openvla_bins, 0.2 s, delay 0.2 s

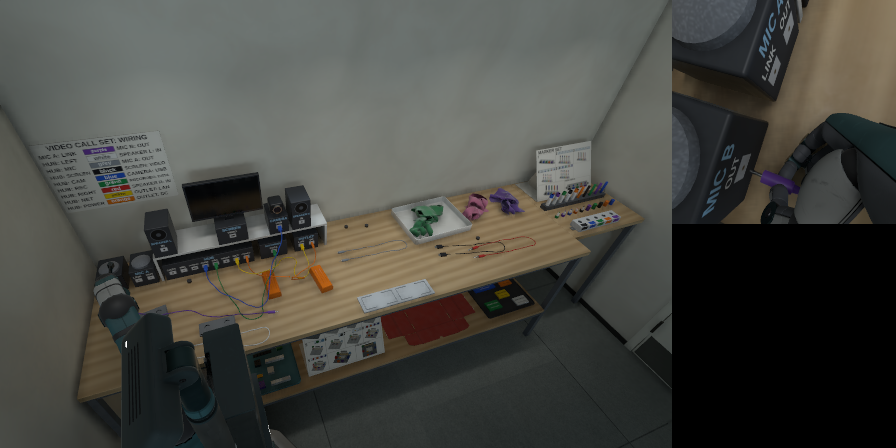R -938 293 1516, -83 17 53, 54 48 69, 1, tips 18 34 106, 19 56 108, 6 45 63. Base. Camera 1282, 3 -75 -66

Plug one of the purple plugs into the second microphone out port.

127 126 130 127 129 129 0 128 128 128 128 128 128 128 128 128 128 128 128
